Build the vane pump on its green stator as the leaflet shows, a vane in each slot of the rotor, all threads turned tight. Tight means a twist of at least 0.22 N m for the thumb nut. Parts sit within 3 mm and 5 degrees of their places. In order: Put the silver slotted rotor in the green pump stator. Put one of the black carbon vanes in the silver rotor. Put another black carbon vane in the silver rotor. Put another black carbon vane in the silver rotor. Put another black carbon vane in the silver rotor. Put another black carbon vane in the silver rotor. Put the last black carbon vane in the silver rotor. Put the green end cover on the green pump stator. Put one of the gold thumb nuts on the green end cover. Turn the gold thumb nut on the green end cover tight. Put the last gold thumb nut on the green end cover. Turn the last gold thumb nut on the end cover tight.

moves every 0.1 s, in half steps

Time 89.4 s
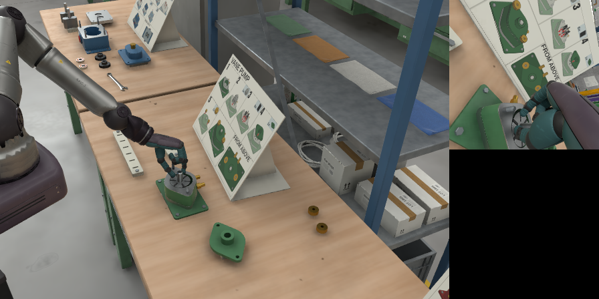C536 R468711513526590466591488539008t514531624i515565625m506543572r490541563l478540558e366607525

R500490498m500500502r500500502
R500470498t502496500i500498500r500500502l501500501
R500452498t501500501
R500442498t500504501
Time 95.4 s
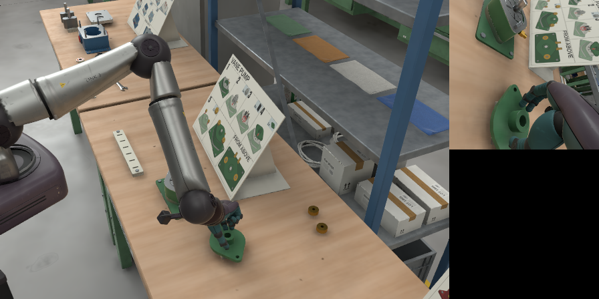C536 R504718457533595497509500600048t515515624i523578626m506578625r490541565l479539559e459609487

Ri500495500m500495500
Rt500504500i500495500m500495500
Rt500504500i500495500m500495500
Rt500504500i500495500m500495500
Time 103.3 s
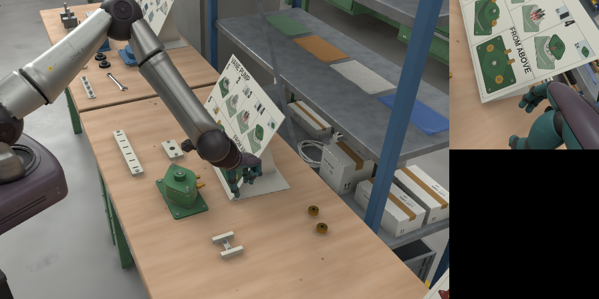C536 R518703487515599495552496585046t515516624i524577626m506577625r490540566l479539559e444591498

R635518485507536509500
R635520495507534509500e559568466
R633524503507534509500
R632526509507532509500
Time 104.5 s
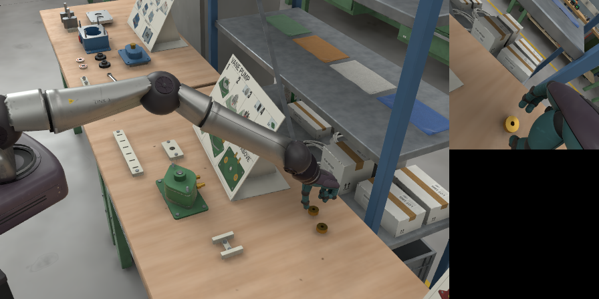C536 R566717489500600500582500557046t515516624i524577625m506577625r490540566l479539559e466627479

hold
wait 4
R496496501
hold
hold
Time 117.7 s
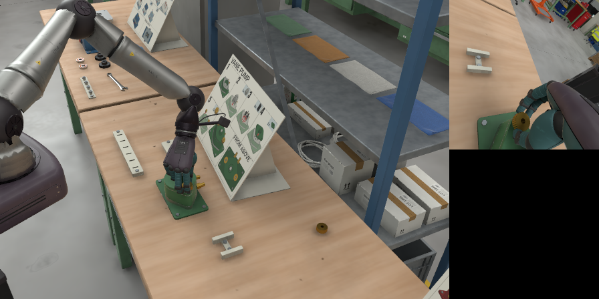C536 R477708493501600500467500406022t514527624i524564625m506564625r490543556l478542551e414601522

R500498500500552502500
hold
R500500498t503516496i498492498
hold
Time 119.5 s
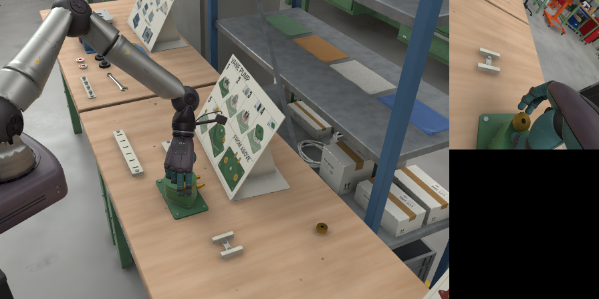C536 R477708493500600501500501400038t515520624i524573625m506573625r490540564l478539559e409599523

R500498498498360500500r500500502
R500498498498358500500r500500502
R500498498500358500500
R500498498500358500500
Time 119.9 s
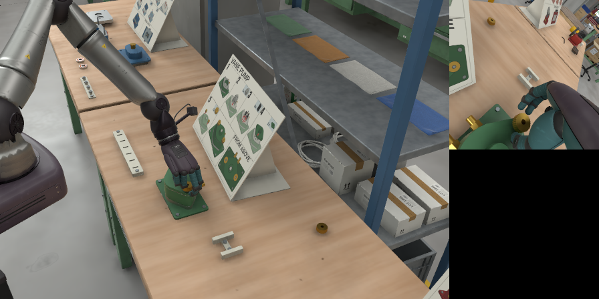C536 R477708493499600500572501431038t515520624i524573625m506573625r490540566l478539560e398591522

R500498498500358498500
R498498498500358498500
R496498499500360498500e585476464
R496500501502360500500e599492467
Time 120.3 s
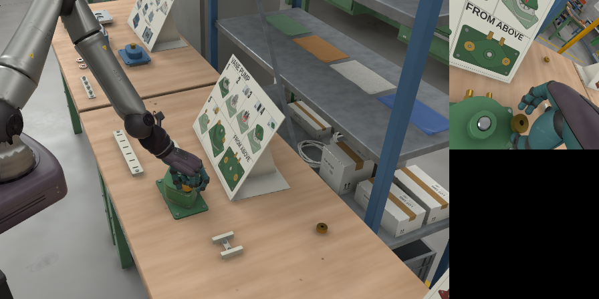C536 R478708493500600499600500504038t515520624i524573625m506573625r490540566l478539560e407584517

R496500501502360500500
R494500499502358502500
R494500497502358502500e606530464
R495500495504360503500
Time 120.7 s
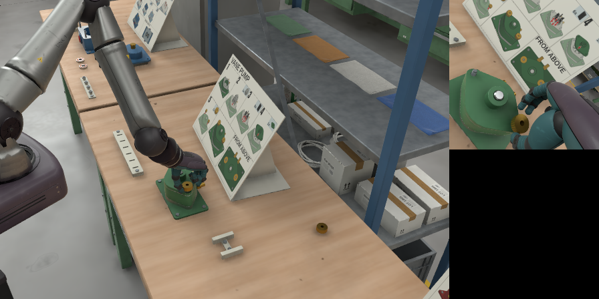C536 R478708494501600499567500575038t515520624i524573625m506573625r490540566l478539560e423586511

R495500495502360502500e582550474
R497500493502360502500
R497500493502358502500
R497498491499360504500
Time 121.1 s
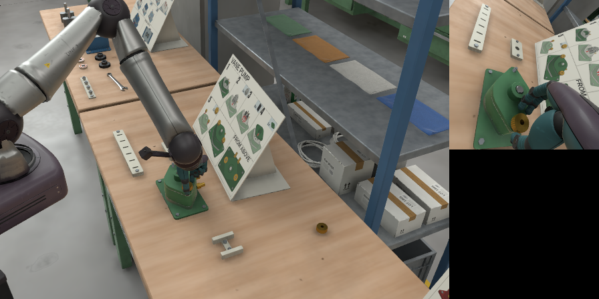C536 R477708495501600500493500600038t515520624i524573625m506573625r490540566l478539560e435594508

R499498494500360502500e531554499
R499498494500360502500
R499500494500358502500
R495502495498358502500m501503501
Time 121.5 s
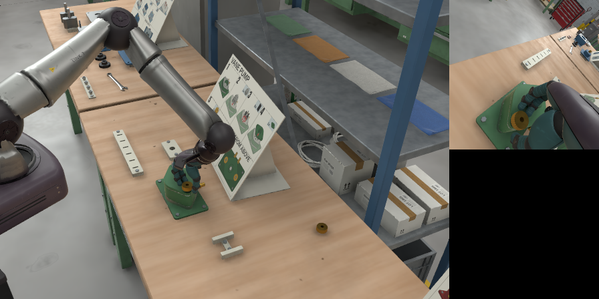C536 R477708494501600501424500565036t515520624i524573625m506570624r490540566l478539560e439601508

R496502497498358502500m502505502e474552534
R498500498498360500500m501502501
R500500498498360502500
R500500498498360502500m500499500
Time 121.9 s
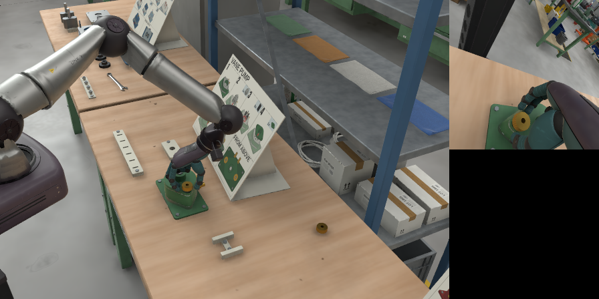C536 R477708494500600500400500490038t515520624i524573625m507574626r490540566l478539560e433608514

R500498498498360502500
R500498498500360500500
R500498498500360500500
R500498498500358500500
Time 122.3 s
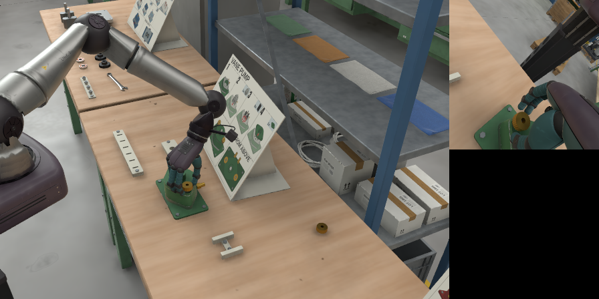C536 R477708493500600501437501422037t515520624i524573625m507573626r490540566l478539560e420610522

R500498498498358500500
R500498498498382500500e390496527
R500498498498426498500
R500498498498466498500
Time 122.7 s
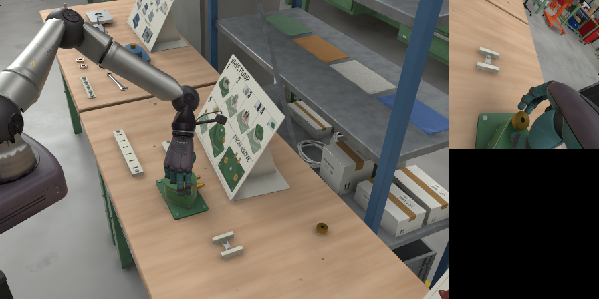C536 R477708494500600500493500400037t515520624i524573625m507573626r490540566l478539560e403609526

hold
hold
hold
Rt500504500i500495500m499494500
hold
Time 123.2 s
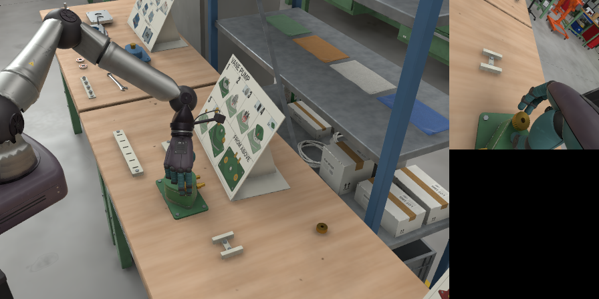C536 R477708494500600500495500400035t515521624i524572625m507571626r490540566l478539560e401609527

Rt500504500i500495500m500494499
Rt500504500i500495500m500494499
Ri500495500m500495500
Rt500504500i500495500m500501500
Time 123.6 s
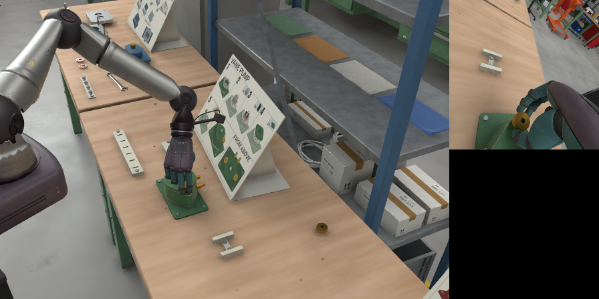C536 R477708493500600500495500400025t515525624i524565626m506565626r490540566l478539560e401609527

Rt500503499i499498499m500499499
Rt501510498i499496499m500495498r500500498l501501498
R500500498500506500500t501511497i499495498m500493498r500500497
R500500498500544500500m500494498r500500497l501500497
R500500498502588500500t501511497i499493498m500493497r500500497l501500497
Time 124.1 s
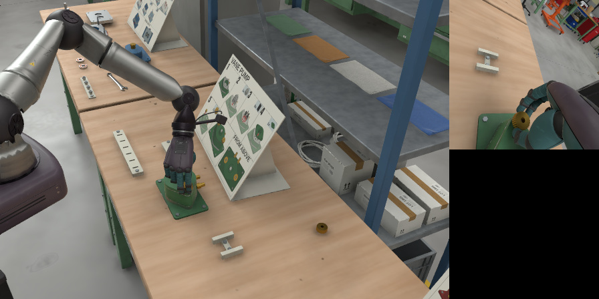C536 R477708494500600500483500401023t515527624i524565625m506565625r490540563l479539557e402610527

R500500498502620500500m500493498r500500497
R500500498502634500500t501512498r500500497l500500498
R500500498500638500500t502514497i499492498m499492498r500500497l500500498
R500500500502640502500t502516496m499491497l500500498
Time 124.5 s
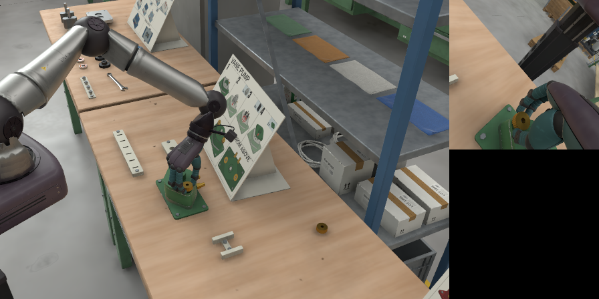C536 R477708494501600499421501439022t515527624i524565625m506564625r490540559l479540554e419612522

R500500500502640502500i498492498r500501497l500501498
R500500500502642502500l500501498
R502500498502642500500
R502500500502642500500
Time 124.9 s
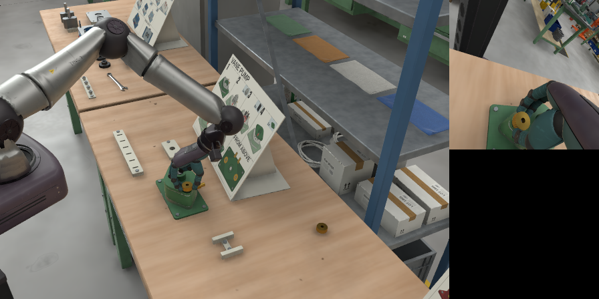C536 R477708494500600499401500515022t515527624i523565625m506564625r490541557l479541552e433610514

R502500498502640500500i499491498r499501499l500501499
R502500498502640500500
R502500498502640500500e509456481
R502500498500640498500r500502499
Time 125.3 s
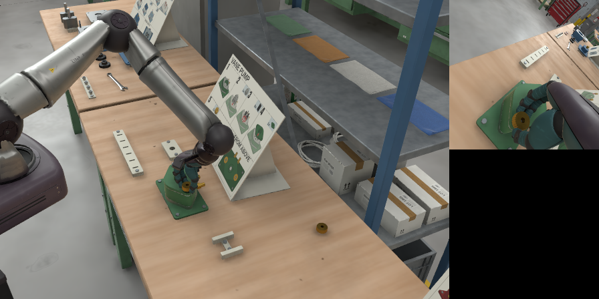C536 R477708494500600500442500582022t516527624i524565626m506564625r490542556l478542551e438603509

R500500498500640498500
R500500498500640498500
R500498498502640500500e460450507
R500498498500640500500
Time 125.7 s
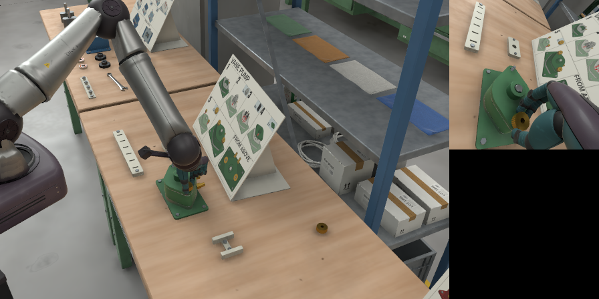C536 R477708494499600500519500598022t516526624i524564626m506563625r490543555l478542551e435594508

R500500498500640500500
R501500496500640498500e418456526
R501500496500638498500
R499498496498638498500t500518495i499494498m500495498e393472534
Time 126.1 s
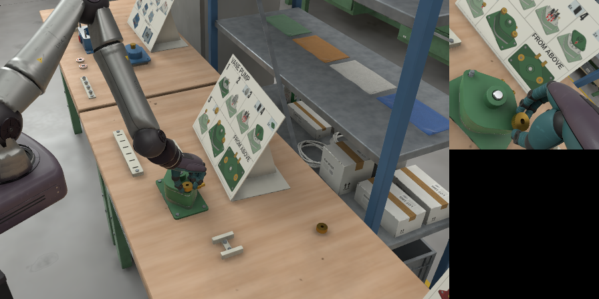C536 R477708494499600500583500555022t516526624i524563625m506562625r490543555l478542551e423587512

R501498496498640498500
R501500496498640498500
R498498498500640498500
R498500498500640500500
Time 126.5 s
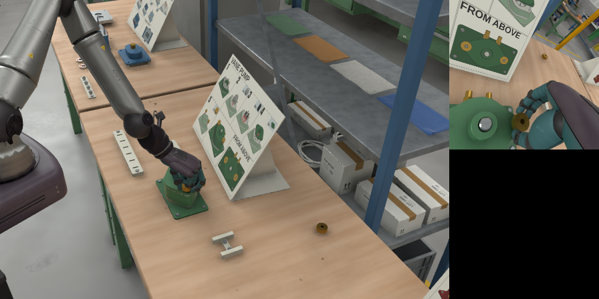C536 R477708493500600500598500479022t515525624i524563625m506562625r490543555l478542551e406585517

R498500500500640500500e433546535
R498500500500640500500
R498498500498640500500
R498500500498640500500
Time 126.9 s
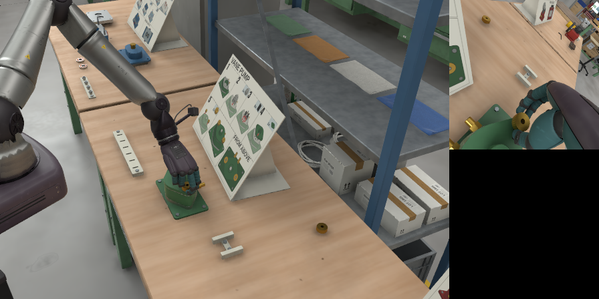C536 R477708493501600501552500415022t514526624i524563625m506563625r490543555l478542551e398592522

R500500502498640502500
R500500500500638502500
R500500500500638502500
R500500500500632502500
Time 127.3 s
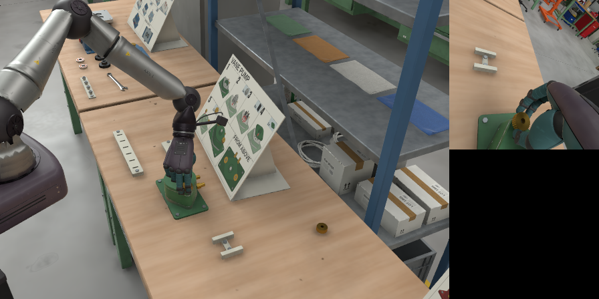C536 R477708493501600500475501403022t514527624i524564625m506563625r490543555l478542551e409601523

R502498500500594502500
R502498500500552502500
hold
Rt503517496i498492498m500492497
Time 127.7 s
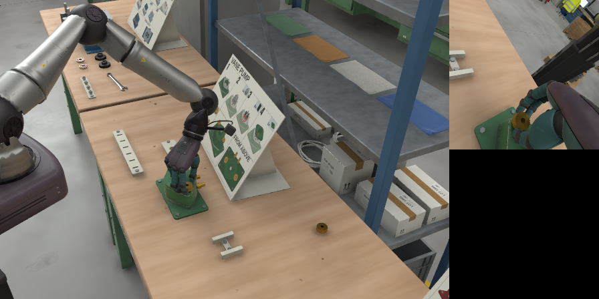C536 R477708494500600500446500416022t514527624i524564625m506564625r490543555l478542551e418604521

hold
R500500498
Rt501508498i499495499m500496499
Rt499500500i500499500m499500500
Rt499498500i500502500m500502500
Rt499496500i500504500m500504500
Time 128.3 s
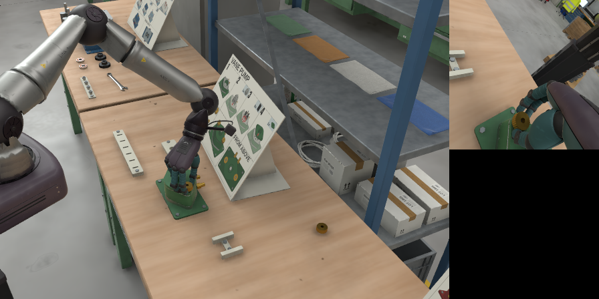C536 R477708494500600500446500416025t515526625i524566626m506565626r490543555l478542551e419604521

Rt500493500i500508500m501509500r500499502l500499501
Rt500495500r500496504l501497503
Rt501498500m500504500r500499505l501498505
Ri500500499r500499503
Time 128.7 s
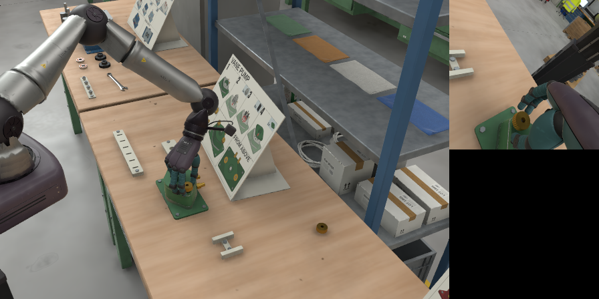C536 R477709494500600500446500416038t514520624i524574626m507574626r490541559l479539554e419604521

R501498496500476500500r500501505l500500502
R501498496500434500500l500500502
R500498498500394500500
R498498500500370500500r500500502l501500502
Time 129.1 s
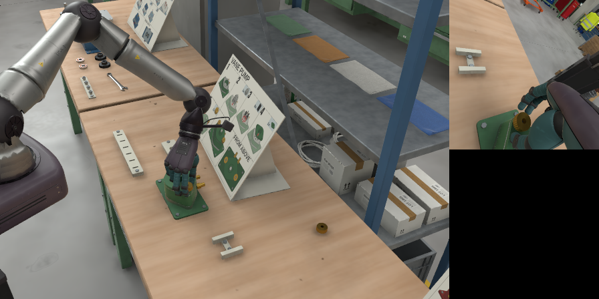C536 R477709493500600500472500404037t515521624i524573625m506573626r490541564l478539557e413602522

R498498500500362500500
R500498498500360500500r500499501l500500502
R500498498498358500500r500499501
R500498498498358498500l500500501
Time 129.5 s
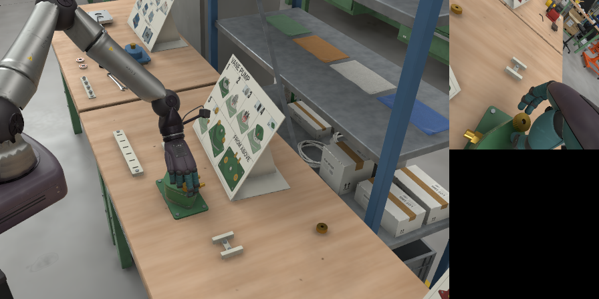C536 R477709493500600501548501412037t515521624i524573625m506573626r490541566l478539559e399595523

R498498498498358498500
R498498498500358498500
R498498500500358500500e571456464
R498498502500358500500
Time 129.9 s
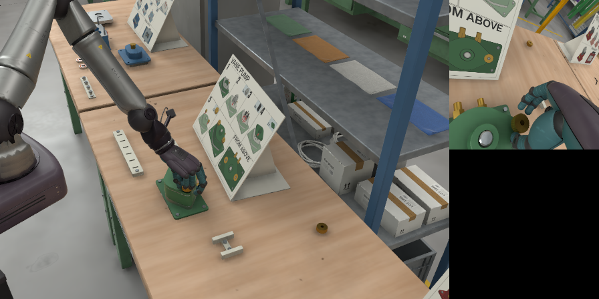C536 R478708493500600499596500474038t515520625i524573625m506573626r490540566l479539560e403586519

R495500503502358500500
R494500501504360501500e612504461
R494500501504360503500
R494500499502360502500e604530463
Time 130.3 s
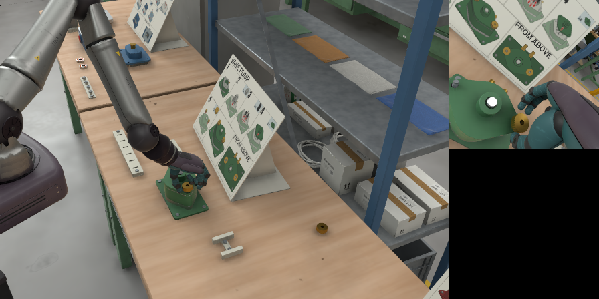C536 R478709494501600499586500551038t515520625i524573625m506573626r490540566l479539560e420585513

R496498497502358502500
R495500495502358502500e582548474
R495498493502358502500
R495500493501360504500
